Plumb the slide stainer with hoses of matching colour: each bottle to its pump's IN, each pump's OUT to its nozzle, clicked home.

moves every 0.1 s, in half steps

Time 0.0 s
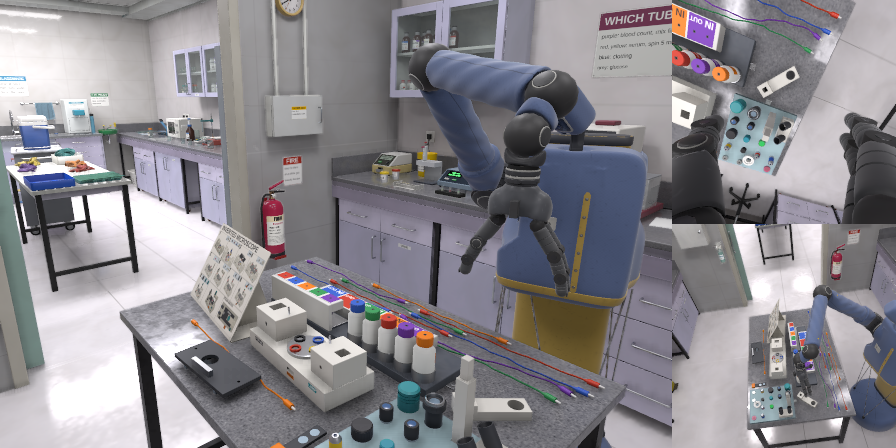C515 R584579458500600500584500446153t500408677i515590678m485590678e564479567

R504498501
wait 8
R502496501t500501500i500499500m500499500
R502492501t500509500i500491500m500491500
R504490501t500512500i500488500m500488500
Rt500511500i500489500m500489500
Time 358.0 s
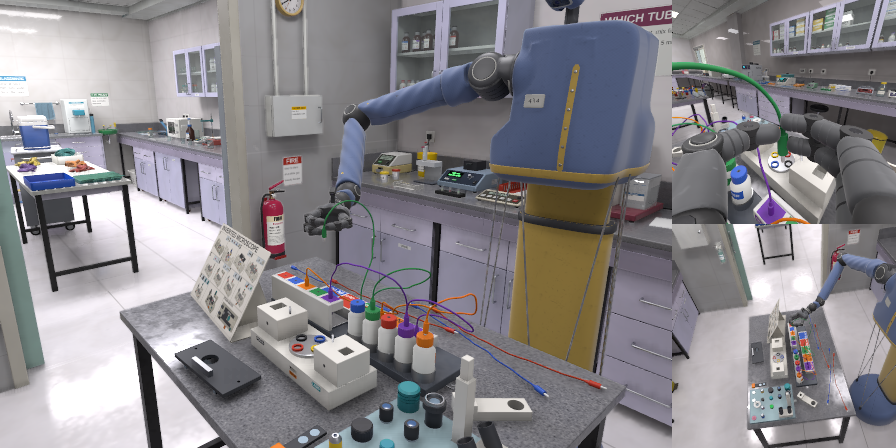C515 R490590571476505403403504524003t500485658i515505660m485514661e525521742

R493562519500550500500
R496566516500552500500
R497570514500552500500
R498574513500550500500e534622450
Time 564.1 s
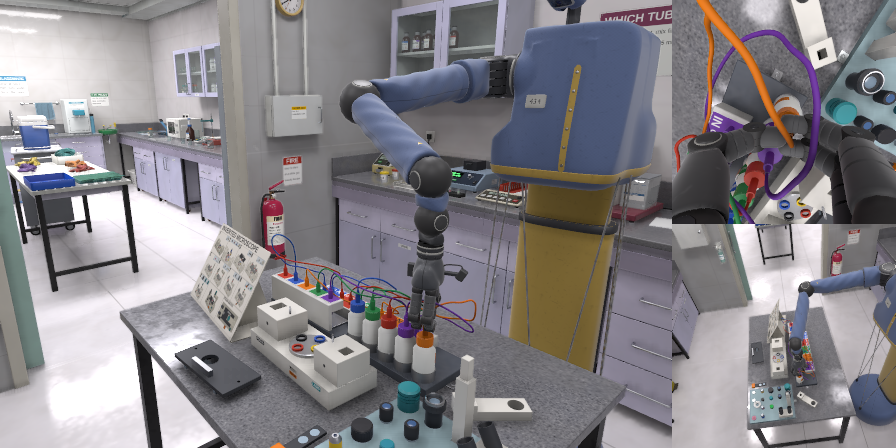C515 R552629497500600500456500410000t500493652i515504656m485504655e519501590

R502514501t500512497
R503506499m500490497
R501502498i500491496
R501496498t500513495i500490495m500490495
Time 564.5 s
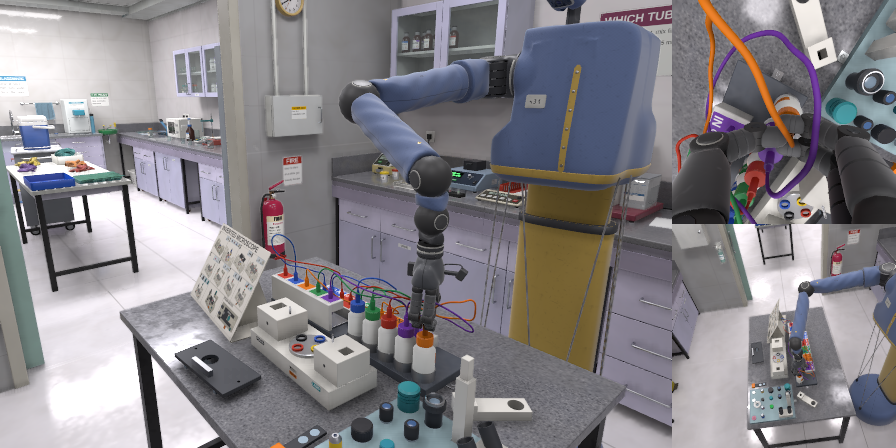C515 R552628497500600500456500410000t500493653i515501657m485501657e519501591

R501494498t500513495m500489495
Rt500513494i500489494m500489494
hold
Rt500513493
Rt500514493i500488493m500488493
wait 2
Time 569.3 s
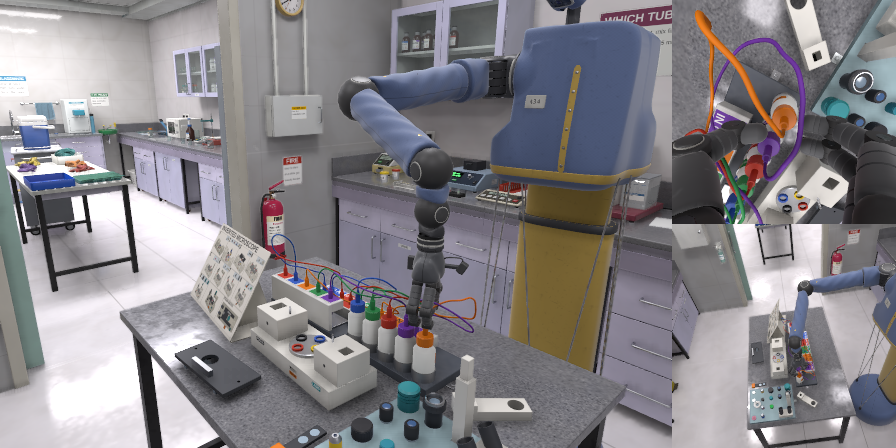C515 R552623496500600500456500410038t500469659i515529660m485529660e519498590

R503468495
R502474496
R503480499
hold
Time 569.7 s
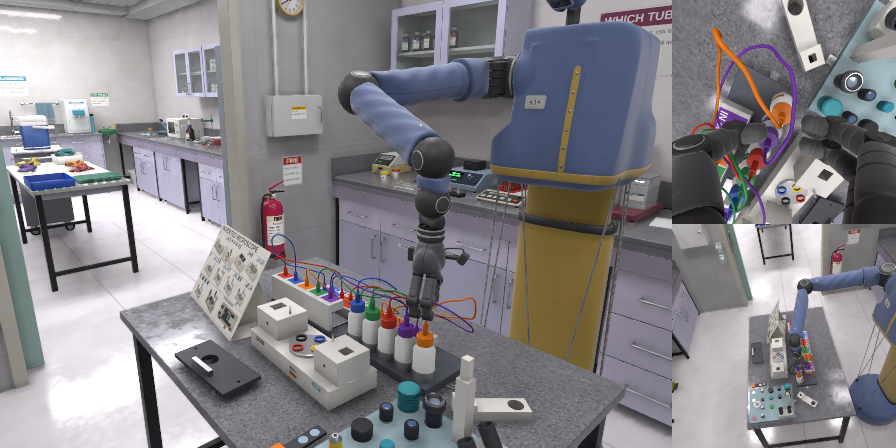C515 R551618495500600500456500410038t500469659i515529660m485529660e518495590

R503494499
hold
hold
R504472502t500499500i500502500m500501500
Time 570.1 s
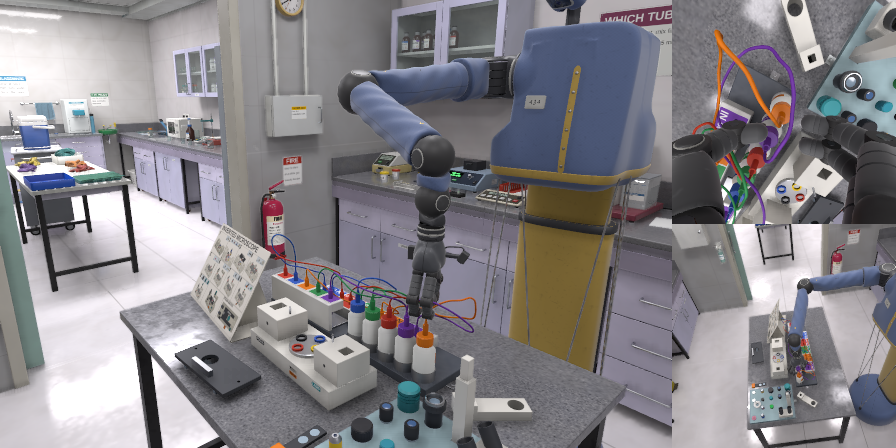C515 R551617495500600500456500410038t500469659i515529660m485529660e519494590

R504442502e497450501
R504418502i500501500
R506408501e502406496
R511408505e507394495
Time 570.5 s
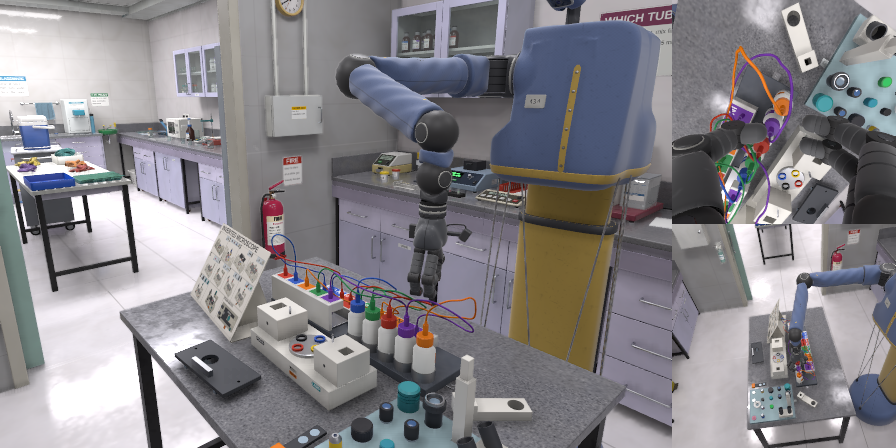C515 R552602495500600500456500410040t500468659i515531660m485530660e518480591

R513406509e501418507
R524414519e501426512
R535426529e503426513
R540444532e503444511
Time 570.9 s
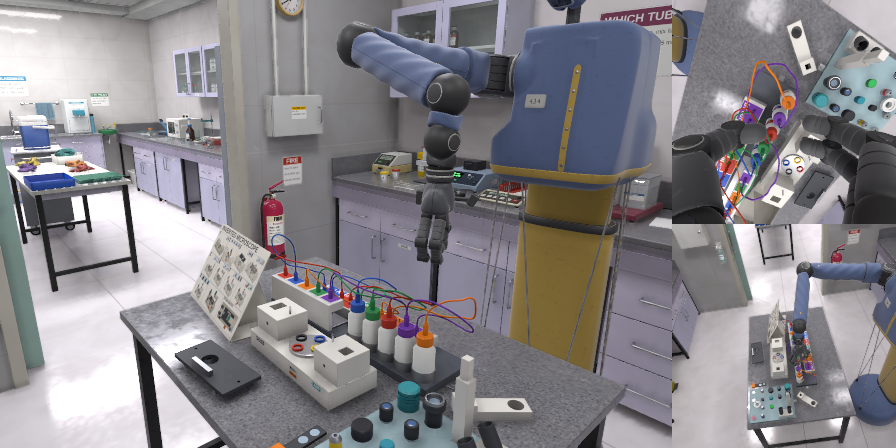C515 R557584499500600500456500410040t500468659i515531660m485530660e518461593

R537466528
R524484514
R510494503
hold
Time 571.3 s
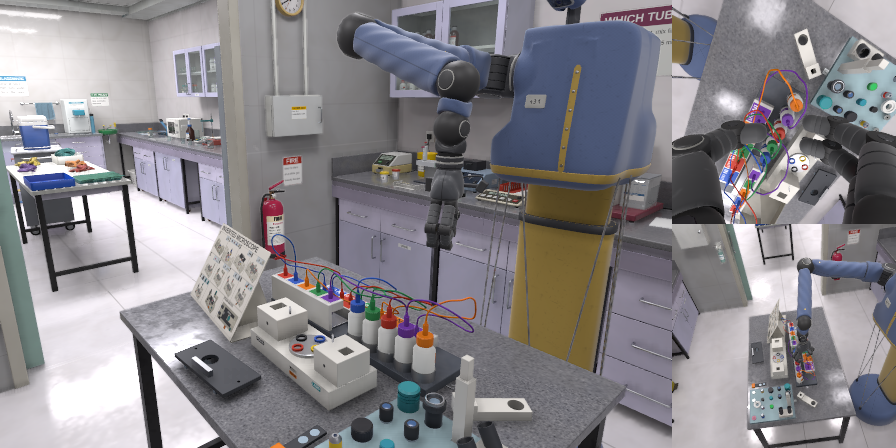C515 R561579503500600500456500410040t500468659i515530660m485530660e518457594

hold
hold
hold
hold
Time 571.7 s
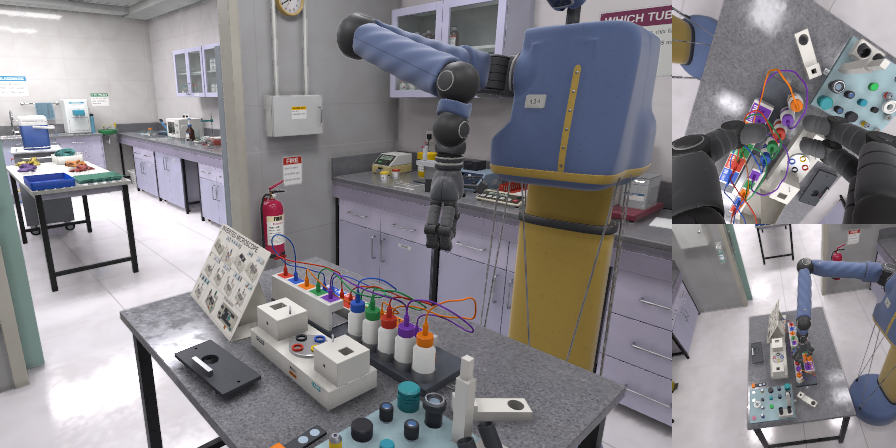C515 R561580503500600500456500410040t500468659i515530660m485530660e518457594

R504496500
R504498500
R504498500
hold
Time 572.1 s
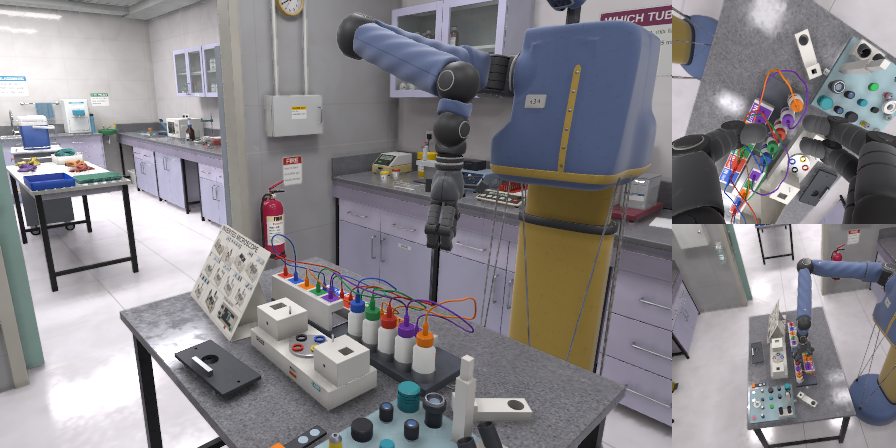C515 R561580503500600500456500410040t500468659i515530660m485530660e518457594

hold
hold
hold
hold
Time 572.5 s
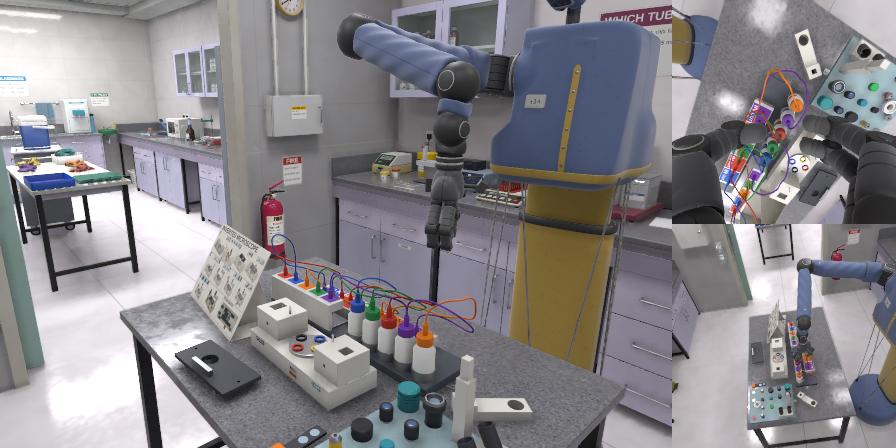C515 R561580503500600500456500410040t500468659i515530660m485530660e518457594

done
